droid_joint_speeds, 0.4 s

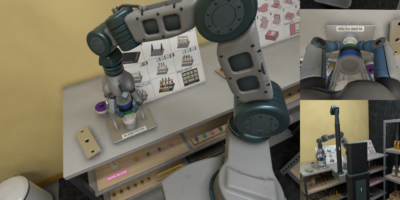R joints 32 -91 20 91 1 68 3, 410 257 117, 0 0 -100, 56 83 0, 51, tips 0 -35 156, 35 0 157, 0 35 157, -34 0 157. Torso joints 572. Base. Camera -35 208 553, 72 -7 -69, -20 -97 -11

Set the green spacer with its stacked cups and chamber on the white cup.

[0.03, -0.03, 0.11, 0.13, 0.00, -0.24, 0.00, 0.77, 0.000, 0.000, 0.000, 0.000, 0.000, 0.000, 0.000, 0.000, 0.000, 0.000, 0.000, 0.000, 0.000, 0.000, 0.000, 0.000]
